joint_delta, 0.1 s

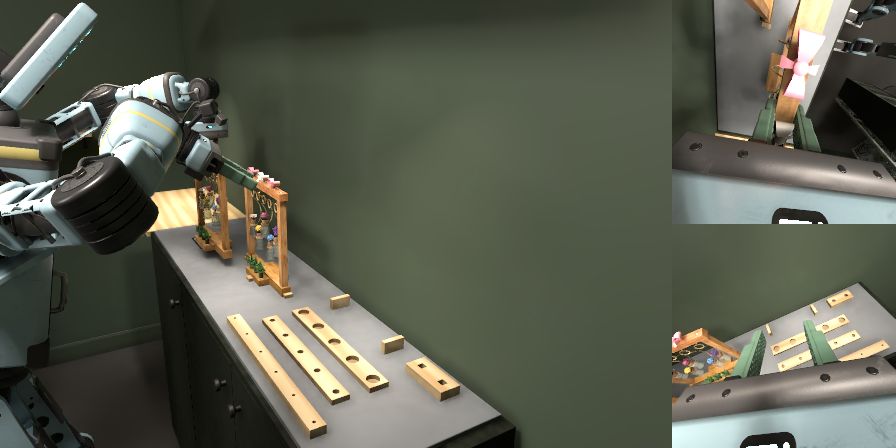R joints 129 66 -87 138 61 -94 -98, 437 -301 373, 81 -19 -55, -24 -97 -2, 50. L joints 127 38 -102 81 -71 97 -48, 519 256 301, 0 0 -100, -100 -1 0, 22. Torso joints 502. Base. Camera 107 -1226 602, 47 83 -31, 87 -49 1

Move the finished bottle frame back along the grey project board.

R500501500500500500500500 L508485510567519489581478 B500500500
